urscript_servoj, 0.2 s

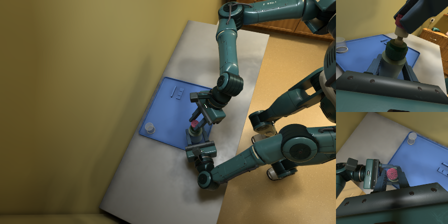R joints 78 25 -81 97 -131 78 64, 568 -47 157, 57 10 -82, 16 -99 -1, 27. L joints 76 -19 135 33 -55 -91 52, 568 -53 63, -8 -97 -22, -100 8 0, 52. Torso joints 385. Base. Camera 648 237 886, 0 -44 -90, -96 26 -13
servoj([1.3693, 0.4429, -1.4216, 1.6985, -2.2849, 1.3568, 1.1179]) # right
rq_move(192) # right
servoj([1.3311, -0.3371, 2.3615, 0.5740, -0.9606, -1.5846, 0.9160]) # left
rq_move(134) # left
set_torso([0.385])
set_base([0.000, 0.000, 0.0000])

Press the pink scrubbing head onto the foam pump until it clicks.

servoj([1.3539, 0.4405, -1.4311, 1.6865, -2.3001, 1.3401, 1.1189]) # right
rq_move(214) # right
servoj([1.3284, -0.3353, 2.3600, 0.5664, -0.9626, -1.5793, 0.9190]) # left
rq_move(157) # left
set_base([0.000, 0.000, -0.0001])
